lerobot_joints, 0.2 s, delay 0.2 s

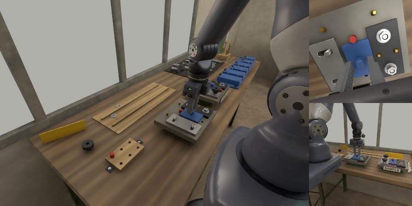R joints 30 33 119 1 28 -29, 325 -148 92, 0 1 -100, -2 -100 -1, 29. Torso joints 535. Base. Camera 157 352 438, 48 -69 -54, -81 -58 2
{"j1.pos": 29.5, "j2.pos": 32.9, "j3.pos": 119.2, "j4.pos": 0.7, "j5.pos": 27.9, "j6.pos": -28.9, "grip.pos": 26, "t1.pos": 535.1, "forward.pos": 0.0, "left.pos": 0.0, "turn_left.pos": 0.0}

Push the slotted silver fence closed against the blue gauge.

{"j1.pos": 19.1, "j2.pos": 26.4, "j3.pos": 123.1, "j4.pos": 0.6, "j5.pos": 30.5, "j6.pos": -18.4, "grip.pos": 0, "t1.pos": 535.0, "forward.pos": 0.0, "left.pos": 0.0, "turn_left.pos": 0.0}
